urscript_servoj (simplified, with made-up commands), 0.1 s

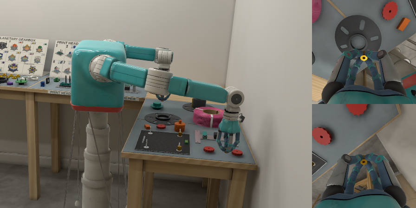R joints 70 72 -75 60 -82 80 -83, 526 -540 927, 1 0 -100, -8 -100 0, 9, tips 0 -12 123, 11 0 123, 0 11 124, -12 0 123. L joints 86 18 -66 104 -93 98 -1, 329 -27 985, 1 0 -100, -21 -98 -1, 9, tips 0 12 122, 12 0 123, 0 -11 123, -10 0 123. Torso joints 448. Base. Camera 67 -1804 1471, 12 95 -28, 99 -11 6
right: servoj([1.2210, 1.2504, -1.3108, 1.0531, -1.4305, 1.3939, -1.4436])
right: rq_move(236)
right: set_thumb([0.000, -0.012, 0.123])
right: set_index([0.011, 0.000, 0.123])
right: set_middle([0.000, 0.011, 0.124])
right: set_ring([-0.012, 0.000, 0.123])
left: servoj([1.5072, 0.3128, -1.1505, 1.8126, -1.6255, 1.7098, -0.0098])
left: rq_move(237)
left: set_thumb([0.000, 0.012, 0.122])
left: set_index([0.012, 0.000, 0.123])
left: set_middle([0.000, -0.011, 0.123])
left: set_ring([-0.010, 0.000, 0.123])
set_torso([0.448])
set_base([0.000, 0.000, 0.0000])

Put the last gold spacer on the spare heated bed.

right: servoj([1.2190, 1.2522, -1.3097, 1.0529, -1.4290, 1.3922, -1.4470])
right: rq_move(255)
right: set_thumb([0.000, 0.002, 0.115])
right: set_index([-0.009, 0.000, 0.111])
right: set_middle([0.000, -0.010, 0.111])
right: set_ring([0.007, 0.000, 0.111])
left: servoj([1.5089, 0.3101, -1.1504, 1.8125, -1.6250, 1.7104, -0.0066])
left: rq_move(255)
left: set_thumb([0.000, -0.002, 0.114])
left: set_index([-0.012, -0.001, 0.108])
left: set_middle([0.000, 0.012, 0.107])
left: set_ring([0.014, -0.001, 0.106])
set_base([0.001, 0.004, -0.0871])
